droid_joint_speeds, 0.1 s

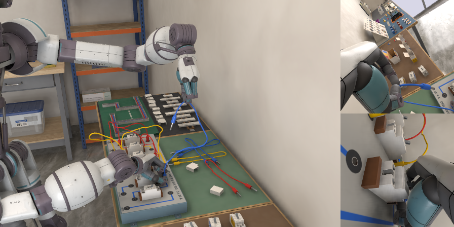R joints 34 31 -46 101 63 -36 -76, 667 26 53, 69 24 -68, -15 97 19, 0, tips 19 45 132, 28 70 134, 9 56 78. L joints 80 31 -56 87 82 -76 -13, 753 30 377, 1 -3 -100, -47 88 -4, 0, tips 25 -48 134, 28 -65 135, 9 -56 78. Torso joints 568. Base. Camera 1005 -1167 843, -24 89 -38, 97 24 -4

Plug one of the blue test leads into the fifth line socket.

[-0.01, 0.01, 0.01, 0.04, -0.02, -0.02, 0.04, 1.00, -0.008, -0.116, 0.046, -0.019, 0.120, 0.046, 0.000, -0.001, 0.052, 0.00, 0.00, 0.00, 0.00, 0.00, 0.00, 0.00, 1.00, 0.000, 0.000, 0.000, 0.000, 0.000, 0.000, 0.000, 0.000, 0.000, 0.001, 0.000, 0.000, 0.00]
